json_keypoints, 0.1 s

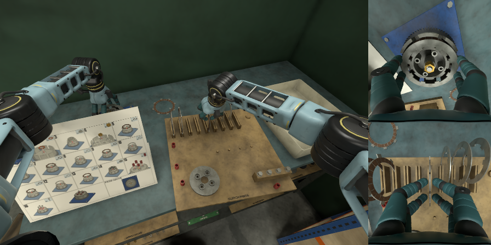R 630 1 120, 36 13 -92, 34 -94 0, 7, tips 19 -10 131, 19 13 131, -19 12 131, -19 -12 131. L 591 432 92, 0 -1 -100, 100 5 0, 101, tips 19 58 132, 19 -59 131, -19 -59 132, -19 59 132. Base. Head 10 50. Camera 132 15 643, 64 11 -76, 17 -98 0
{"right": {"points": [587.2, -14.0, 231.1, 625.6, 14.1, 120.1, 634.8, -11.3, 120.2], "thumb": [18.6, -10.5, 131.4], "index": [18.6, 12.8, 130.8], "middle": [-18.6, 12.3, 131.0], "ring": [-18.6, -12.2, 131.2]}, "left": {"points": [591.2, 433.2, 212.4, 651.6, 434.9, 92.4, 530.9, 429.0, 92.5], "thumb": [18.6, 58.3, 131.6], "index": [18.6, -58.7, 131.4], "middle": [-18.6, -58.7, 132.1], "ring": [-18.6, 59.2, 131.7]}, "base": [0.0, 0.0, 0.000], "head": [0.175, 0.866]}

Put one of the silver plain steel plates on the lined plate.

{"right": {"points": [587.1, -14.1, 231.1, 626.7, 10.7, 120.2, 633.6, -8.1, 120.2], "thumb": [18.6, -4.6, 131.4], "index": [18.6, 8.8, 130.8], "middle": [-18.6, 7.4, 131.0], "ring": [-18.6, -7.4, 131.2]}, "left": {"points": [591.2, 433.3, 212.6, 654.4, 435.2, 92.6, 528.1, 429.0, 92.6], "thumb": [18.6, 62.3, 131.7], "index": [18.6, -62.8, 131.4], "middle": [-18.6, -62.3, 132.0], "ring": [-18.6, 62.7, 131.7]}, "base": [-0.1, 0.0, 0.000]}
